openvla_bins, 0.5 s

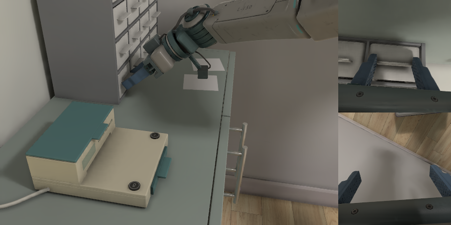R 883 -278 943, -1 85 53, -93 18 -31, 110. L -86 -83 781, -76 46 46, -20 51 -83, 55. Camera 1190, 1 -85 -53

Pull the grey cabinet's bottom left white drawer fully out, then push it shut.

128 128 128 128 128 128 255 164 132 122 128 128 128 105
